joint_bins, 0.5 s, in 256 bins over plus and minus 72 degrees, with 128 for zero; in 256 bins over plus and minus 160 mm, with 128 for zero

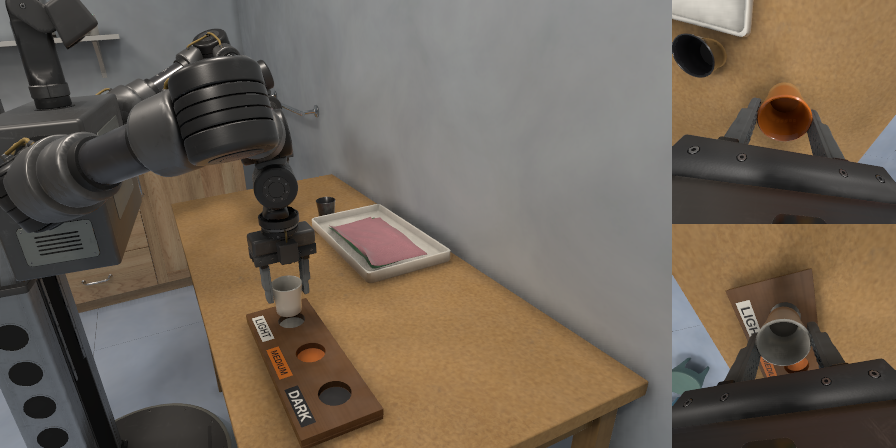R joints 116 41 -118 130 -70 8 78, 418 -276 85, 0 0 -100, 99 13 0, 57. L joints 118 32 -116 117 -71 17 90, 476 229 129, 0 0 -100, -99 -13 0, 57. Torso joints 644. Base. Camera 336 -1006 526, 22 89 -40, 96 -27 -6

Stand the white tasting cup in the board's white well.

121 128 126 126 130 121 126 110 128 128 128 128 128 128 128 109 128 128 128 128
